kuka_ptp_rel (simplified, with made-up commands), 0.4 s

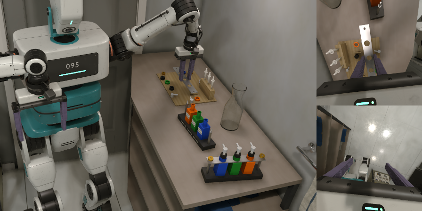R joints 121 47 -91 121 -61 97 -103, 333 -168 257, 0 0 -100, 0 -100 0, 128. L joints 144 33 86 114 53 50 -144, 35 607 116, -1 0 -100, -15 -99 0, 33. Torso joints 326. Base. Camera 1310 -381 1088, -67 45 -58, 49 87 10

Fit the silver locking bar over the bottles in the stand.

R: PTP_REL {A1 -0.05, A2 -0.01, A3 -0.03, A4 0.06, A5 -0.06, A6 -0.06, A7 0.04}
L: PTP_REL {A1 -7.05, A2 -14.81, A3 9.59, A4 4.99, A5 1.76, A6 3.38, A7 13.16}
L: GRIP(26.6)
